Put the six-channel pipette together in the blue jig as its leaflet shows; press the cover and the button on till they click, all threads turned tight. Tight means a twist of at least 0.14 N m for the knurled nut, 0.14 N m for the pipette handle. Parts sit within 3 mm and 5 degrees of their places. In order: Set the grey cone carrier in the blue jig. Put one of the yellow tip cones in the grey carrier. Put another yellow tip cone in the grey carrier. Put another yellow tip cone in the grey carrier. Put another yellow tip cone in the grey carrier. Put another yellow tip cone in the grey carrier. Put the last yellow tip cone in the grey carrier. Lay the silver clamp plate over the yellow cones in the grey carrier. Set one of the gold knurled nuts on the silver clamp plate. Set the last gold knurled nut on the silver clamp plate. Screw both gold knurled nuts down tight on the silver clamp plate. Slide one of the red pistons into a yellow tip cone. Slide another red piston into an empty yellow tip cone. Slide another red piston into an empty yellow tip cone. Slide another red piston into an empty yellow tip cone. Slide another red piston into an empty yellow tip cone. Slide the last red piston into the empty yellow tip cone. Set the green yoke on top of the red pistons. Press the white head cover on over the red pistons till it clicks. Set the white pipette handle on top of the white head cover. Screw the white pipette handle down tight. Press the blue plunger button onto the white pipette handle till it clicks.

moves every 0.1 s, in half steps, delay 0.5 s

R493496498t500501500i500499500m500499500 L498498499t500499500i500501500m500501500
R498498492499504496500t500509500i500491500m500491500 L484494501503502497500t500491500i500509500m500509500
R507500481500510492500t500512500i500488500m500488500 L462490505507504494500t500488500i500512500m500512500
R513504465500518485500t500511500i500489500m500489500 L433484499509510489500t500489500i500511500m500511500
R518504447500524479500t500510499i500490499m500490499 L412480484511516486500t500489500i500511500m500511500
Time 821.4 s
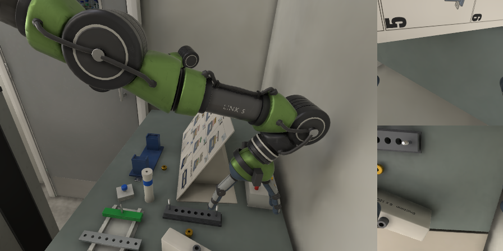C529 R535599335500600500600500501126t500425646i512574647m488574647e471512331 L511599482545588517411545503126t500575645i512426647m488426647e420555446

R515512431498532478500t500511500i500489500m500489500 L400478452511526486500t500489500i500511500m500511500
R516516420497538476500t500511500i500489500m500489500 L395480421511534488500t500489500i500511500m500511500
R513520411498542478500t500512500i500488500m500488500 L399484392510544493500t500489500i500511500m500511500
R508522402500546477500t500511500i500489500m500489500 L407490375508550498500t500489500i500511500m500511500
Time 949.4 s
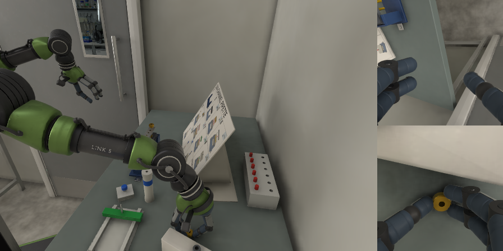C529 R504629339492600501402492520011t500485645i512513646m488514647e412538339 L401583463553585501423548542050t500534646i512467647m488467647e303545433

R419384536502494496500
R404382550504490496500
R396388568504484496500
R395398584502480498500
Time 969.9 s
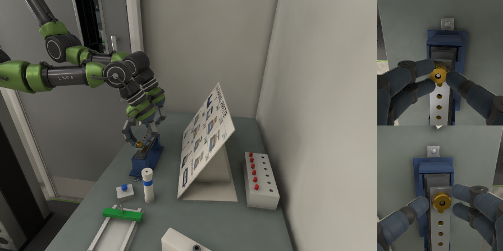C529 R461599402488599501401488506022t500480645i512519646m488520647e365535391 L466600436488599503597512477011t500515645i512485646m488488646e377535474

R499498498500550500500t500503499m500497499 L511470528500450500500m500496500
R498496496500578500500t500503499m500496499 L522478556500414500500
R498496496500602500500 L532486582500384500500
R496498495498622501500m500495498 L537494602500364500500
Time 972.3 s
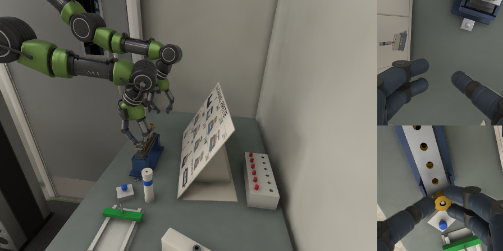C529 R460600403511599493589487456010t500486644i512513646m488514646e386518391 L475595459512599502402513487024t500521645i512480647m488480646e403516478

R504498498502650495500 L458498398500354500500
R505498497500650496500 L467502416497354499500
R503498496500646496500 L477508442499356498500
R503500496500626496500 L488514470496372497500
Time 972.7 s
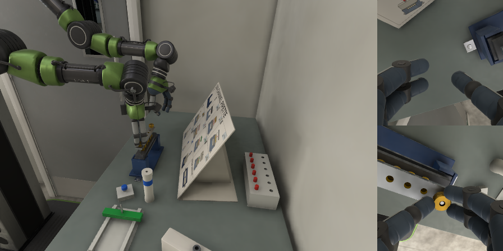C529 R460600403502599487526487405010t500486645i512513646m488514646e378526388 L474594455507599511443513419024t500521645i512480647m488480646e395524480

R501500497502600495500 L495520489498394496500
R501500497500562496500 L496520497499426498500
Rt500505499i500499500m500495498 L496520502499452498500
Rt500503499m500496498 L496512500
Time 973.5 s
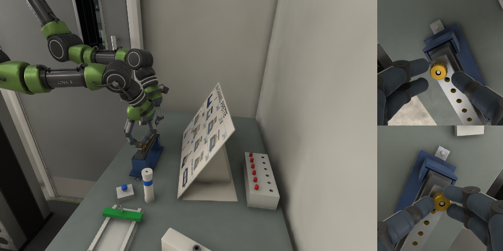C529 R461600403488599496407487464010t500486645i512512645m488514646e365535389 L466598436490599508576512436024t500521645i512480647m488480646e378535475

hold
Rt500502499i500499500m500498499 L498500501t500495500i500506499m500504500
Rt500499500i500500501m500499500 L498502501500502500500
Rt500498500i500501500m500501500 Lt500495500i500506500
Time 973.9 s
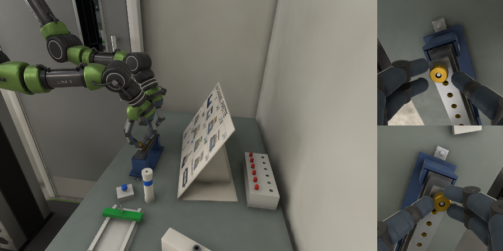C529 R461600403488599496406488469011t500485645i512512646m488514646e365535390 L466599436490599506582512445024t500521645i512480647m488480646e377536475

R498496501500496500500t500497500i500503500m500503500 L498500501500504500500t500497500m500504500
R499488503500476500500t500496500i500504500m500504500 L498498501500508500500t500498499i500501499m500501500
R499478503499450503500t500497500 L498498501500514500500t500495498i500504498m500502499
R502470495497414504500i500503500 L497498499500530500500t500498499i500502499m500500499
R504470485496386506500i500503500m500502500 L496498497500550500500t500497499i500503499m500501500
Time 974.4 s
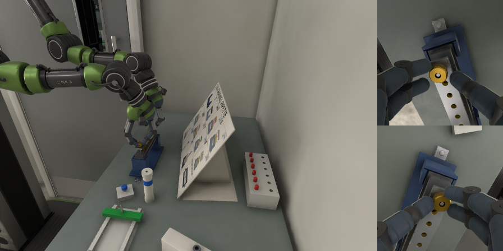C529 R461600403488599496406488468012t500485645i512513646m488514646e365535390 L466600436490599507582512445018t500518645i512483647m488483646e377535475

R510478464495366504500t500499500 L496496497500578500500t500497499i500504499m500501500
R515486444497358504500i500502501 L496498497500602500500t500496499m500502500
R518494430496354502500t500499501 L495498498500624500500i500505499
R519496424496354502500 L494498496500638500500m500502499
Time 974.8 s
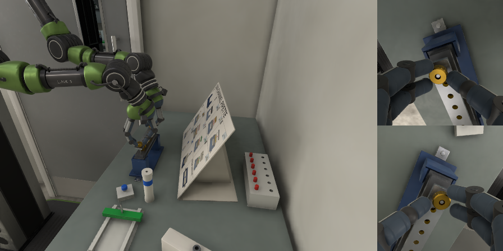C529 R461599403489599494410487458019t500481645i512516646m488518646e365535389 L466600436490599507580512441013t500515645i512485646m488485646e378535475

R512498437497354499500 L493498499497646499500t500495498i500506498m500503499
R506498453497354499500 L491498500498648501500
R499498474497356499500 L492498502498650501500t500494498i500508497m500504499
R496496486497356499500 L492496502498650501500m500505498
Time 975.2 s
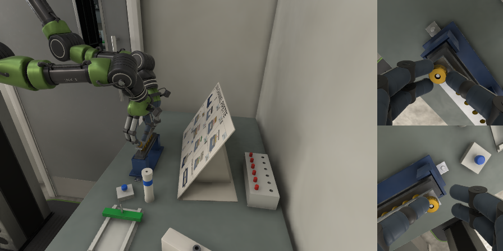C529 R463595398493599484457483411022t500480645i512519646m488519646e372530387 L466600435493599511553513416012t500514645i512485646m488486646e380534475

R493496494497356499500 L493496503498650501500
R493498494500354500500 L494496505501650502500
R495498494500354500500 L495498504501650502500
R497498493500354500500 L495498504503650501500
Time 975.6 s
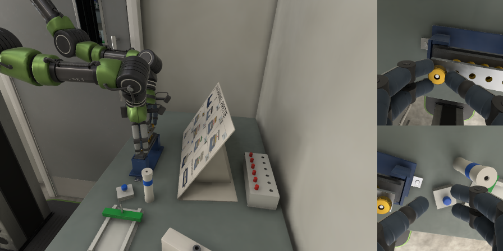C529 R466595386507598482537481409023t500479646i512520647m488520646e382523383 L466600435503599513477513404011t500513644i512485647m488486646e387529474

R497498493500356500500 L495498504503650501500
R497498495498356501500 L495496504502650499500
R500498496496356502500 L497496504502650499500
R500498496496354502500 L500496504502652499500
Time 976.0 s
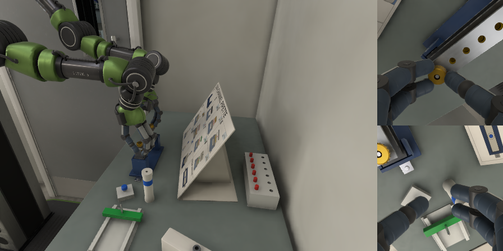C529 R466595385520598493591479466023t500479646i512520647m488520646e385519384 L465600436512599505412513454010t500513645i512485647m488487645e395522471

R503496496496354502500 L502498504502652499500
R501498497496354502500 L501498502504652498500
R502496499494356501500 L503498501504650498500
R501498502493356499500 L503498501503652496500
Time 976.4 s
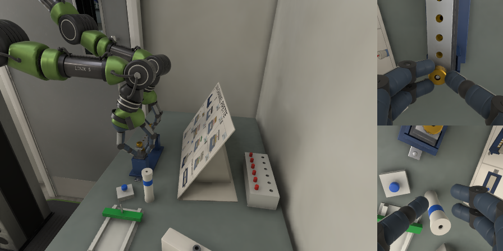C529 R466595384519598510587479544023t500479646i512520647m488520646e385519385 L465600437512599495407513535010t500514645i512486646m488487645e398517466

R498498510495356498500 L504498498501652497500i500505498m500503499
R495498522494354496500 L504498498501652497500
R487496546496354495500 L505498496500650496500
R478498566495358494500 L505498496500650496500
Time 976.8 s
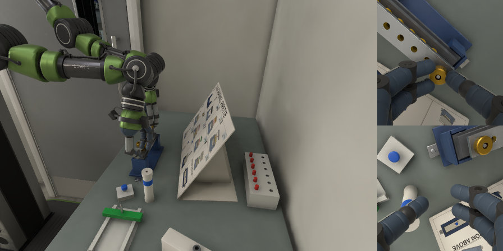C529 R467595384506598519527480594023t500479646i512520647m488520646e382522387 L466600437504599487465513593010t500514645i512486646m488487645e393521464

R472498580497374493500 L502498495498650496500
R470500581497396495500 L502498495498648496500
R475502565500426496500 L500498496497626495500
R482508546501452497500 L498500496497600495500
